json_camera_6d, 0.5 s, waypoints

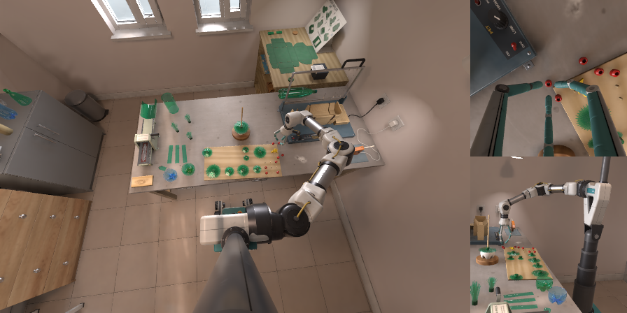R 352 -123 1235, 0 37 93, -81 55 -21, 30, tips 0 -21 200, 18 11 199, -18 11 199. Base. Camera 1155, -1 -37 -93
{"arm": {"position": [0.352, -0.123, 1.235], "rotation": [0.586, 0.752, -0.301, -0.810, 0.546, -0.214], "gripper": 0.030, "thumb": [0.000, -0.021, 0.200], "index": [0.018, 0.011, 0.199], "middle": [-0.018, 0.011, 0.199]}, "base": [0.000, 0.000, 0.000]}

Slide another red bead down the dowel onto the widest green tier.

{"arm": {"position": [0.353, -0.110, 1.270], "rotation": [0.587, 0.752, -0.301, -0.810, 0.546, -0.214], "gripper": 0.030, "thumb": [0.000, -0.021, 0.200], "index": [0.018, 0.010, 0.199], "middle": [-0.019, 0.011, 0.199]}, "base": [0.000, 0.000, 0.000]}
